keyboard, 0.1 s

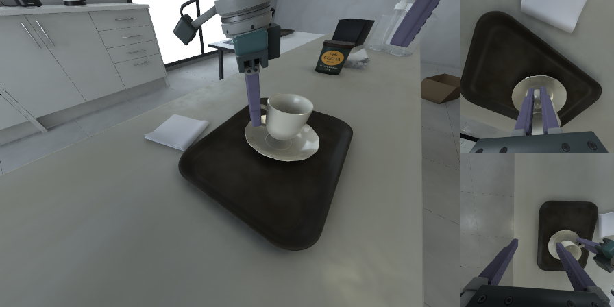R 162 14 109, 0 100 0, -76 0 65, 80. L 49 166 260, 20 98 1, -4 0 100, 12. Camera 240, 0 72 69, 100 0 0

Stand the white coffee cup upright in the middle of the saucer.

L> f1 w1 x12
